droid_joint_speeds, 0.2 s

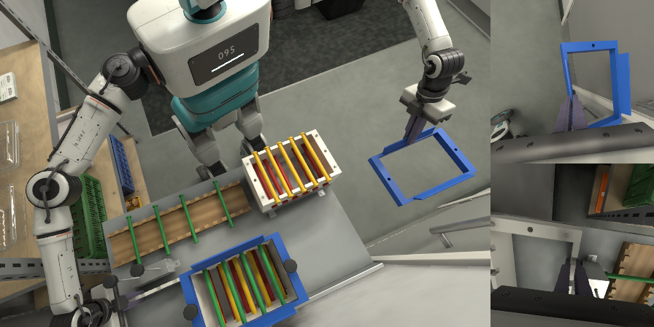R joints 76 63 -99 42 -68 73 -103, 463 -591 31, 1 17 -99, -98 20 2, 10. L joints 114 62 -124 89 -83 58 -78, 568 398 178, 33 -7 -94, 92 -19 34, 5. Torso joints 382. Base. Camera 589 -220 912, -33 18 -93, 56 82 -4

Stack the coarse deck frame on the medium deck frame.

[0.35, 0.18, 0.04, 0.18, -0.19, 0.32, 0.10, 1.00, 0.00, 0.00, 0.00, 0.01, -0.01, 0.00, 0.01, 1.00, 0.001, 0.000, 0.000, 0.00]
